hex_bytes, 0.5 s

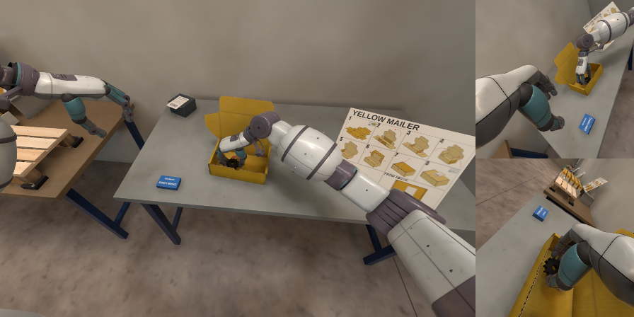R -30 626 518, -3 100 4, -98 -4 22, 46, tips 21 18 153, 30 85 154, 6 84 154. L -348 336 420, 10 99 10, -68 14 -72, 58, tips 21 -18 153, 30 -97 155, 5 -97 154. Base. Head 3 49. Camera 1496, 0 76 65, 100 0 0

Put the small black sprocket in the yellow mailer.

81C7ECA18800800800BC37EC77A81A80684F81780181980E800800800800800800825800800800800800800800800800800800800800800
